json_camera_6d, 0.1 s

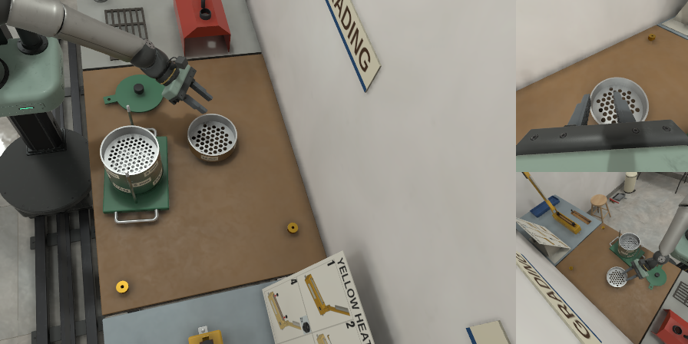R -154 -200 1227, 69 51 51, -27 84 -47, 38. Base. Camera 1149, 13 -45 -88
{"arm": {"position": [-0.154, -0.200, 1.227], "rotation": [0.674, -0.186, -0.715, -0.270, 0.839, -0.473], "gripper": 0.038}, "base": [0.000, 0.000, 0.000]}

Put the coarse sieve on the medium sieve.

{"arm": {"position": [-0.141, -0.198, 1.269], "rotation": [0.675, -0.218, -0.705, -0.220, 0.853, -0.474], "gripper": 0.038}, "base": [0.000, 0.000, 0.000]}
